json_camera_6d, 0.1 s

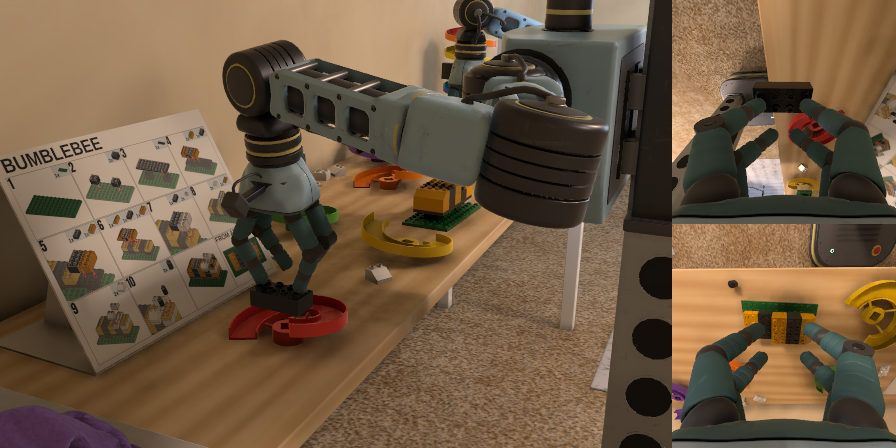R 253 -189 1614, -2 95 30, -44 26 -86, 40, tips 18 -28 131, 19 28 131, -19 27 131, -19 -27 131. L -54 51 928, 7 91 42, -87 -15 47, 35, tips 19 24 131, 19 -27 131, -19 -14 129, -19 15 129. Base. Camera 492, 0 -95 -30
{"right": {"position": [0.253, -0.189, 1.614], "rotation": [0.900, 0.148, -0.411, -0.436, 0.261, -0.861], "gripper": 0.040, "thumb": [0.018, -0.028, 0.131], "index": [0.019, 0.028, 0.131], "middle": [-0.019, 0.027, 0.131], "ring": [-0.019, -0.027, 0.131]}, "left": {"position": [-0.054, 0.051, 0.928], "rotation": [-0.486, 0.399, -0.777, -0.871, -0.146, 0.470], "gripper": 0.035, "thumb": [0.019, 0.024, 0.131], "index": [0.019, -0.027, 0.131], "middle": [-0.019, -0.014, 0.129], "ring": [-0.019, 0.015, 0.129]}, "base": [0.000, 0.000, 0.000]}

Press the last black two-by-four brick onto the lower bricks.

{"right": {"position": [0.252, -0.188, 1.615], "rotation": [0.900, 0.145, -0.412, -0.436, 0.261, -0.861], "gripper": 0.039, "thumb": [0.018, -0.028, 0.131], "index": [0.019, 0.028, 0.131], "middle": [-0.019, 0.027, 0.131], "ring": [-0.019, -0.027, 0.131]}, "left": {"position": [-0.056, 0.052, 0.928], "rotation": [-0.486, 0.399, -0.778, -0.871, -0.144, 0.470], "gripper": 0.020, "thumb": [0.019, 0.018, 0.130], "index": [0.019, -0.017, 0.129], "middle": [-0.019, -0.014, 0.129], "ring": [-0.019, 0.015, 0.129]}, "base": [-0.053, 0.000, 0.000]}
